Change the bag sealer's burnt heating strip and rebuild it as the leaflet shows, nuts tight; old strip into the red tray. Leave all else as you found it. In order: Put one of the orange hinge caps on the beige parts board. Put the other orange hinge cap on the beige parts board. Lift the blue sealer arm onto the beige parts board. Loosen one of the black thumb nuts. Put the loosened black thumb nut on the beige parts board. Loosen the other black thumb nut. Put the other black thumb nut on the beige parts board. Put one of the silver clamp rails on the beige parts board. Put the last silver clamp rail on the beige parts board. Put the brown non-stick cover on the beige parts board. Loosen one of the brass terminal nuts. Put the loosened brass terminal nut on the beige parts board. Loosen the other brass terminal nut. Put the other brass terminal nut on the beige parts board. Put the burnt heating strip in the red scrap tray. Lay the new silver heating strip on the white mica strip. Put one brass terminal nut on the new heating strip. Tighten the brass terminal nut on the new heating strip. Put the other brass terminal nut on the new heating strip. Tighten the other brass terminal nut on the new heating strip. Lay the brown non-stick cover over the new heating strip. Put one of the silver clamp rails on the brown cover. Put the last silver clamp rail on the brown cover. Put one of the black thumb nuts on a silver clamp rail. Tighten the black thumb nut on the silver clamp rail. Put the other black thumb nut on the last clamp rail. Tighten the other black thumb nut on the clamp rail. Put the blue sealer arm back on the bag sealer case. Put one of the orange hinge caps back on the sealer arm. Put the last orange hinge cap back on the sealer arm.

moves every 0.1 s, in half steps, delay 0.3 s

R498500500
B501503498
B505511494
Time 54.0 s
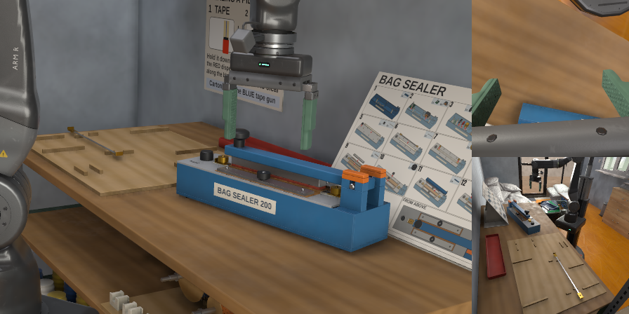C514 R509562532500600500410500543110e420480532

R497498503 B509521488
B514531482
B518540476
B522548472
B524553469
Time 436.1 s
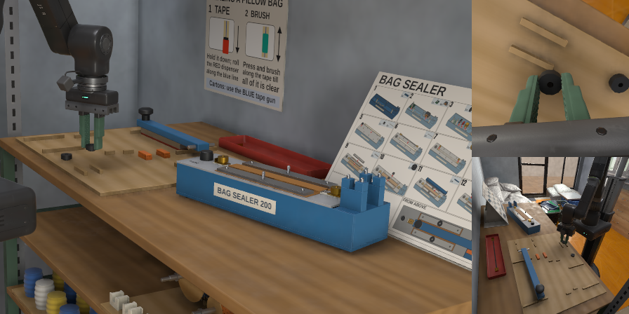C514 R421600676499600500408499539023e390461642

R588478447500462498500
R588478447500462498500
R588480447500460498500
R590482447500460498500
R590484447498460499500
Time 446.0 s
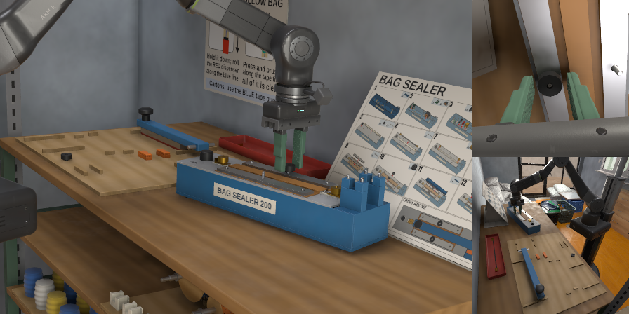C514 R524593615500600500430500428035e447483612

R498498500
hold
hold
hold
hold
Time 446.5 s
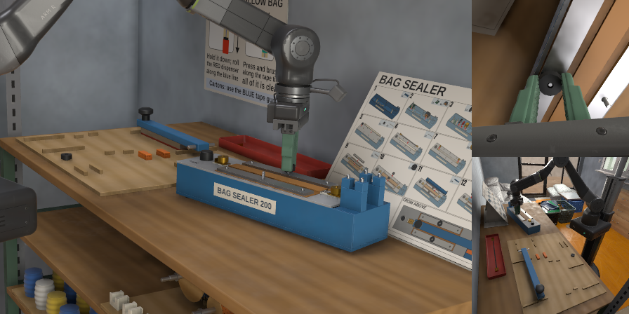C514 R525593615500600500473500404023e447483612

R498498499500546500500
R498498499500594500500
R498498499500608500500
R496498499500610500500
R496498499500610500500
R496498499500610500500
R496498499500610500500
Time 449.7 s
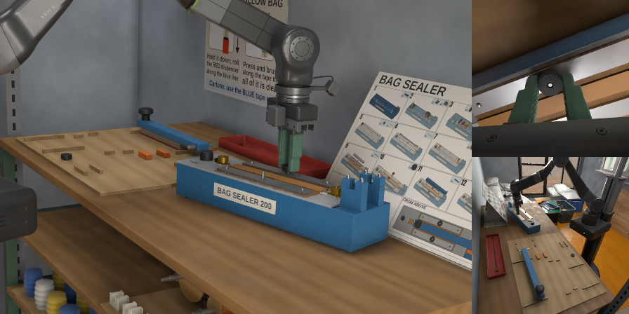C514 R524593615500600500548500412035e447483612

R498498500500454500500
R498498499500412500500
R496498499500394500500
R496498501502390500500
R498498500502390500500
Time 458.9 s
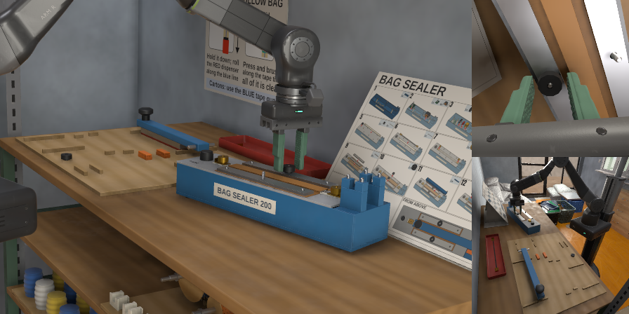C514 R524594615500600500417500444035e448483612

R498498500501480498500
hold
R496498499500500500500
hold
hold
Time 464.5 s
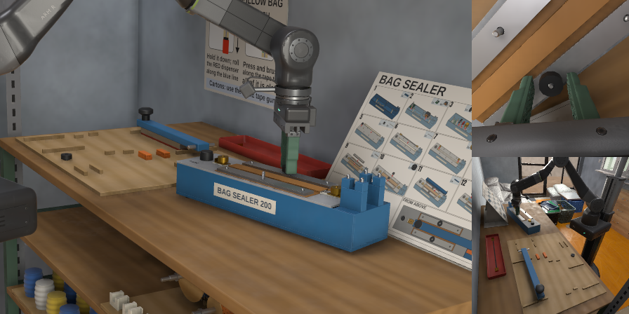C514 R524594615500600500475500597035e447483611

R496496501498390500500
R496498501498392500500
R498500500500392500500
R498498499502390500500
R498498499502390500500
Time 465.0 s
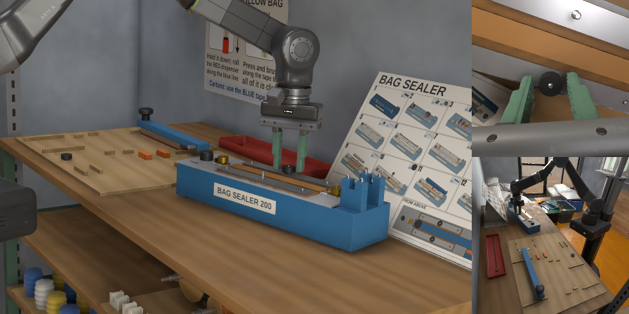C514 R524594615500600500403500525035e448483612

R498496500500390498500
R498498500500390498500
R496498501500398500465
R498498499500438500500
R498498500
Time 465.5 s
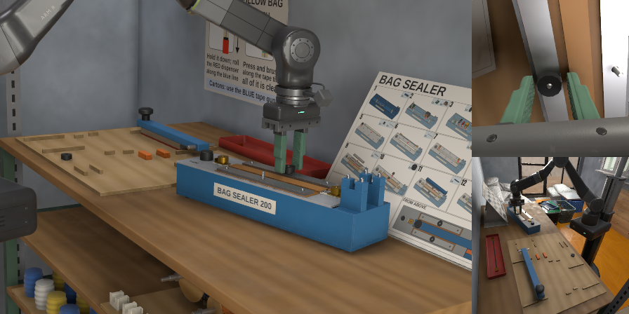C514 R525594615500600500430500428035e448483612

hold
R496498499500500500500
hold
hold
hold
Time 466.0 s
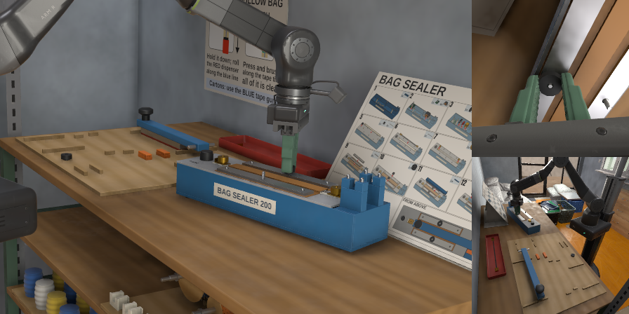C514 R525594615500600500472500404023e448483612

R496498499500542500500
R496498499500586500500
R496498499500600500500
R496498499500600500500
R496498499500600500500
R496498499500602500500
R496498499500602500500
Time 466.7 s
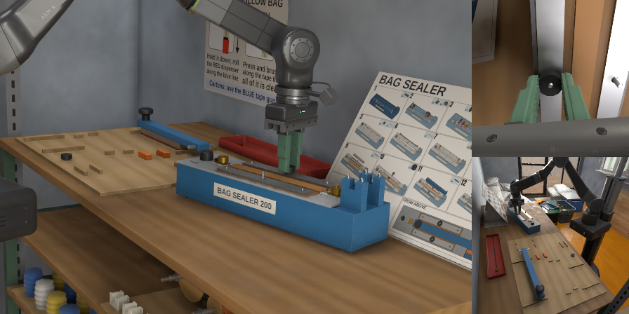C514 R525594615500600500429500429023e448483612

R496498499500600500500
R496498499500600500500
R496498499500602500500
R496498499500602500500
R496498499500600500500
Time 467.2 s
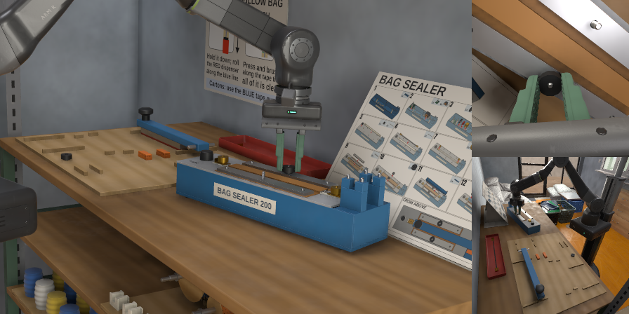C514 R525594615500600500401500517023e447483612

R496498499500600500500
R496498499500602500500
R496498499500602500500
R496498499500596500500
R496498499500576500500
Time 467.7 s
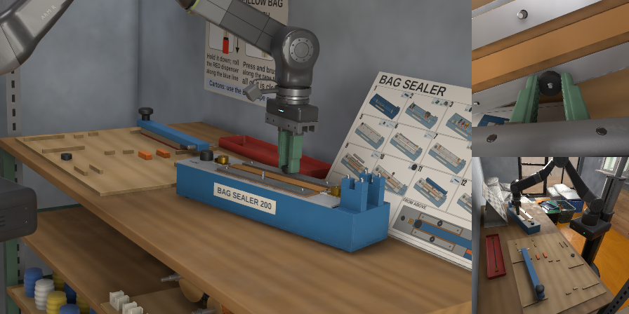C514 R525594615500600500457500590023e447483612

R496498499502558500500
R496498499502548500500
R496498499500546500500
R496498499500546500500
R496498499500546500500
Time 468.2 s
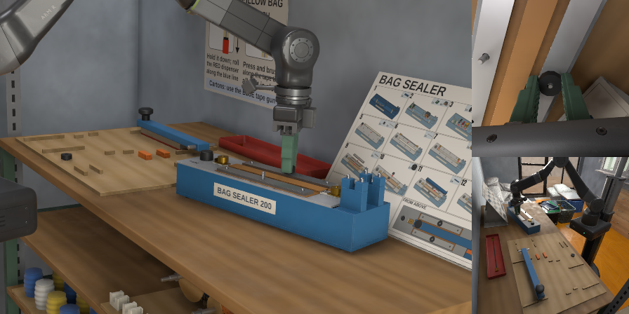C514 R525594615500600500534500594023e447483612

R496498499500548500500
R496498499500548500500
R496498499500546500500
R496498499500546500500
R496498499502536500500
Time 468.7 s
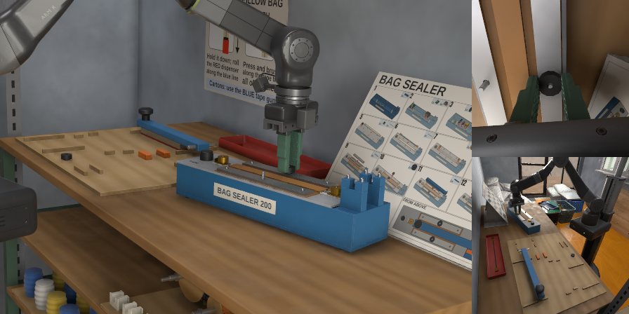C514 R525594615500600500570500571023e447483612

R498498499500524500500
R498498500500500500500
hold
hold
hold
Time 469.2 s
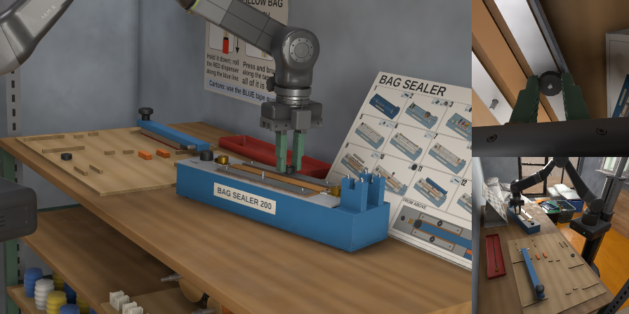C514 R525594615500600500590500544023e448483612

hold
R498498499500498500512
hold
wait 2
R496498501
R495484503500498498500
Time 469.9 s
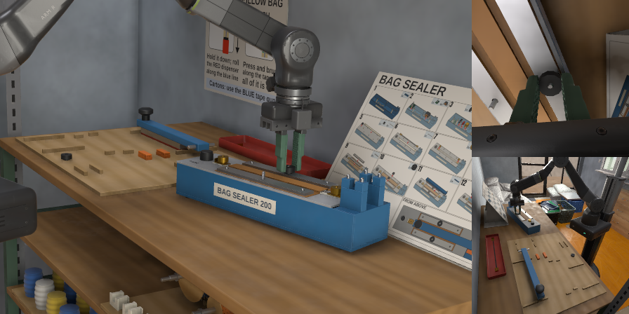C514 R525594615500600500588500547029e448483612

R491464504500496498500
R467460518500480500500
R435468539500460500500
R415478554500446500500
R409486556500442500500
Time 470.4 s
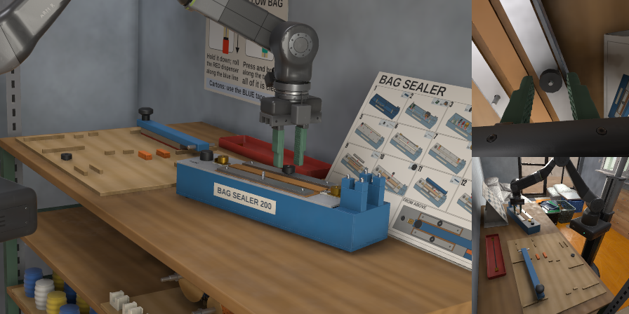C514 R524590616501600500588500548035e446481612

R409494556500440500500
R407498556500440502500
R407500558500442502500
R407500558500442500500
R407502556500440500500
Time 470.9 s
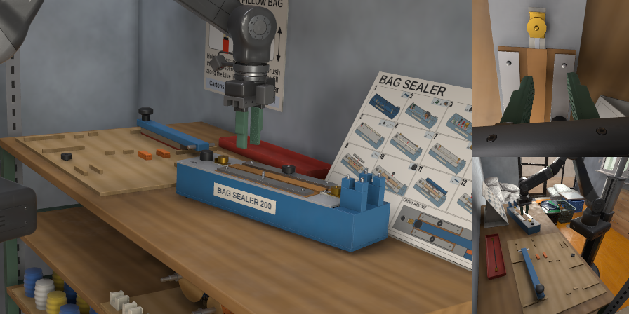C514 R503585629501600500554500584035e430469617

R409504556500440500500
R409504558500440502500
R407506556500440502500
R409506556500442500500
R409506556500442500500
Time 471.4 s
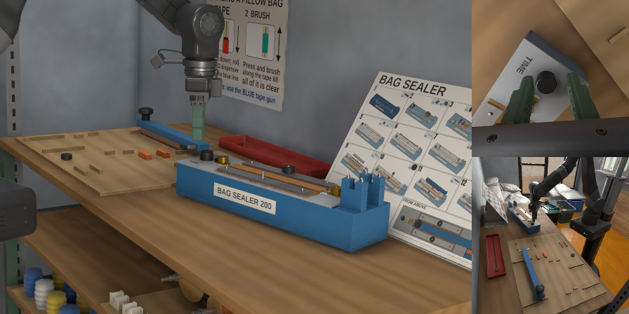C514 R477586645501600500499500600035e415462623

R409508556500442502500
R409510556502442501500
R409510556502440501500
R409510556500440500500
R409512556500442500500
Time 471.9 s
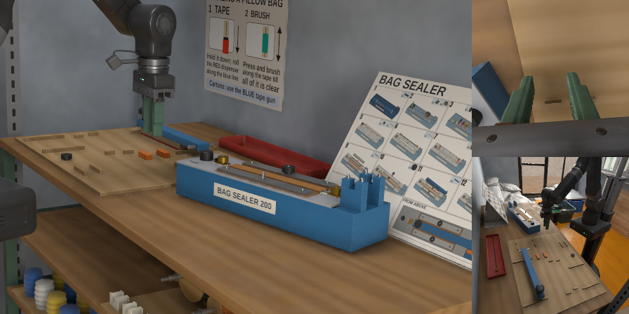C514 R452589662500600500445501583035e402459629

R409514556500442502500
R411516555500442502500
R411516555500442502500
R415520554502444501500
R418522551502446501500
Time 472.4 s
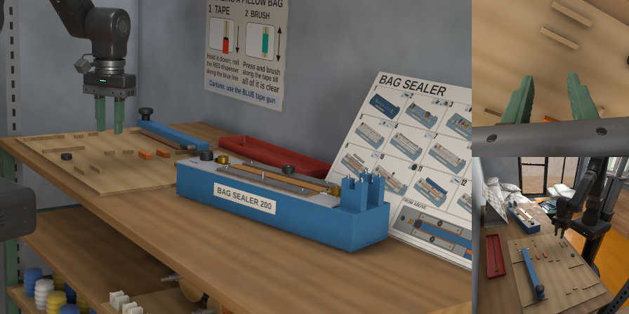C514 R427592678500600500408500539035e390459637

R434522541500456502500
R455522528500470500500
R477516514502484500500
hold
R500500498500500502500
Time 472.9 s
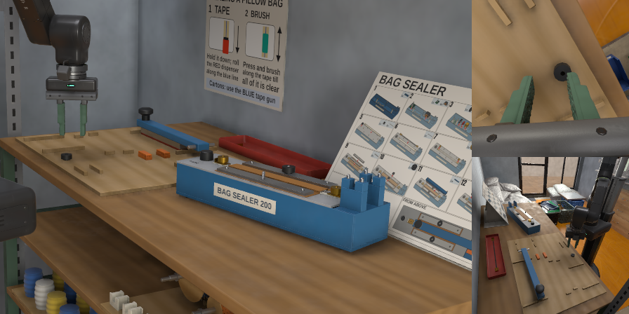C514 R404598692500600500401500489035e379462647

hold
hold
R501510498
R501528498500502500500
R500538498
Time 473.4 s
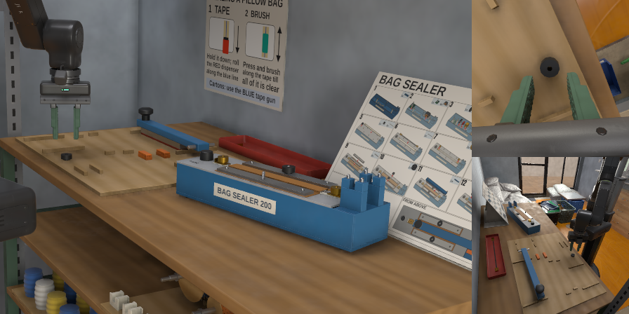C514 R401600694500600500402500481035e378464650

R500538500
R500534498
R500526498
R500514498
hold
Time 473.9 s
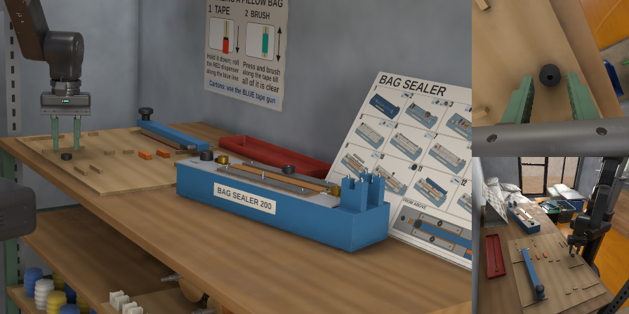C514 R401608694500600500402500482035e379468656

hold
R501498498500500500465
hold
hold
hold
hold
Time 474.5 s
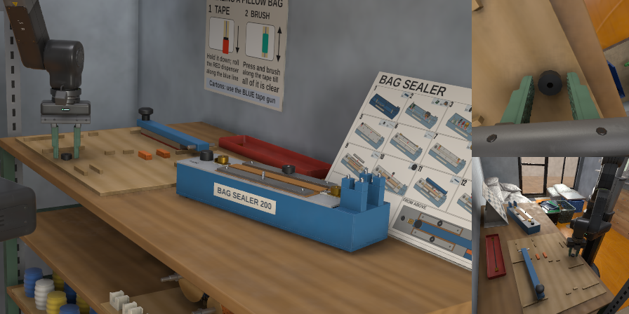C514 R401612694500600500402500482035e380471658

hold
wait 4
R501500496
hold
R501500496
hold
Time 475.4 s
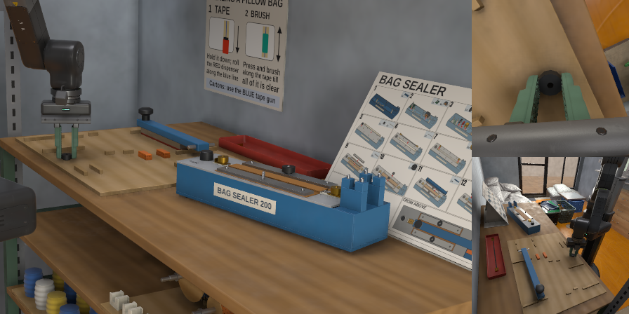C514 R401612694500600500402499482023e380471658

hold
R503498495
R510486489502498500500
R520472483502496500500
R541466465500490500500
R559466448500484500500
R569468439500482500500
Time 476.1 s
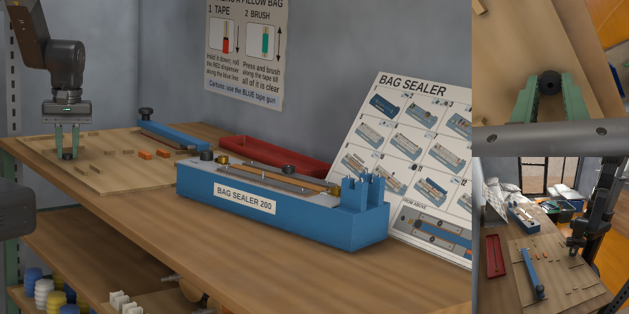C514 R403611693500600500402500482023e380470657

R575472436500480498500
R577476435500480498500
R577476435500480498500
R577476435498480499500
R577478435498480499500
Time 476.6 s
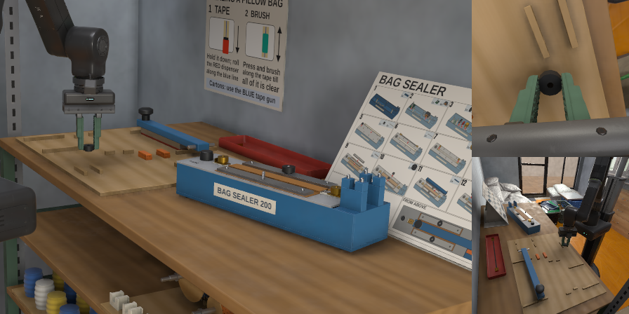C514 R419602680499600500405500467023e389463645

R577480435500480498500
R577480435500480500500
R576480434500480500500
R577480435500480498500
R577480435500480498500
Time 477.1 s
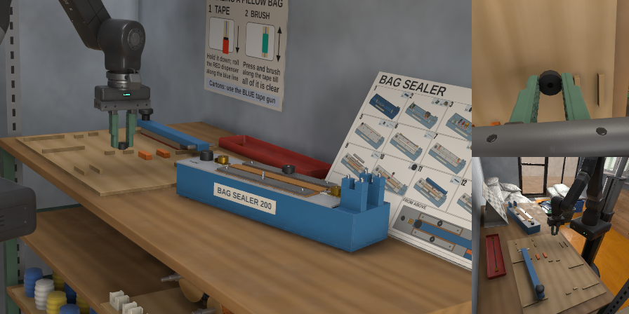C514 R440596662500600500414500450023e399460633

R577482435500480498500
R577484435498480499500
R577484435498478499500
R577484435500478498500
R577486435500480498500
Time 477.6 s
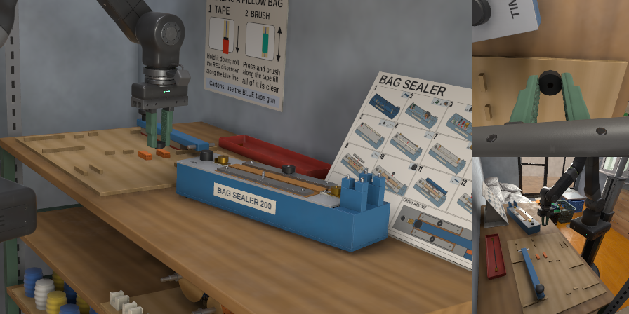C514 R461591644499600501425500434023e409459623

R577486435500480500500
R575486436500480500500
R574488434500480498500
R574490434500480498500
R577490435498480499500
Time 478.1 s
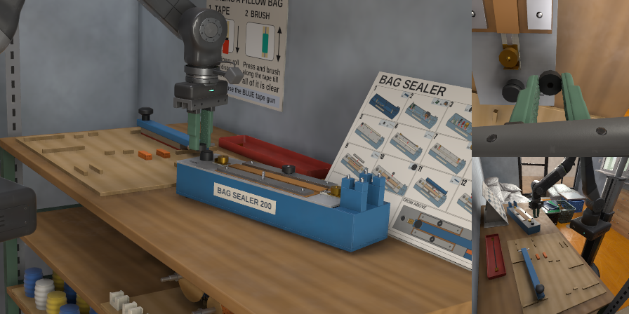C514 R483587626499600500440500420023e420462614

R575494438498480499500
R563500445500484500500
R549506455500486500500
R529514474500492498500
R508520492
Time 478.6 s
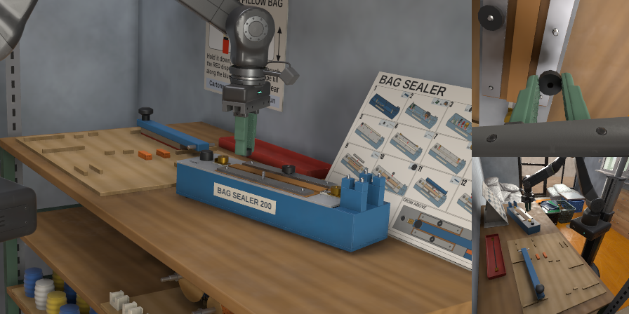C514 R505585608500600500457499410023e433468607

R498512499
hold
hold
R498498500
hold
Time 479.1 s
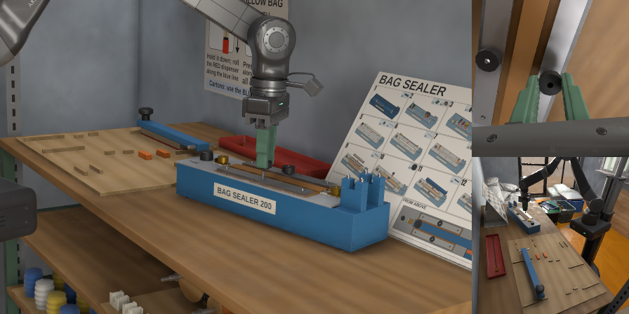C514 R512589602500600500463500407023e439473604

R496498501
R497498503
R497498503
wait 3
R496502499
R494506500500498500500
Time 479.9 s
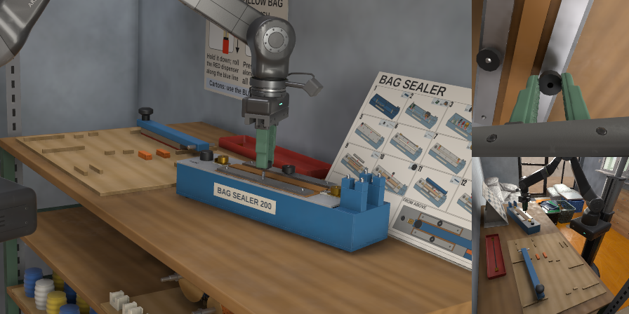C514 R512589602500600500463500407023e439473605

R494508500
R496508501
R498508500
R498510500
R498510499
R498508499
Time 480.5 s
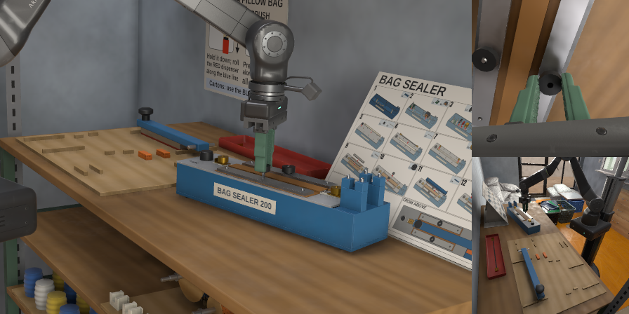C514 R512590602500600500463500407023e440474605

R498504499
hold
hold
R498502499500548500500
R498502499500594500500
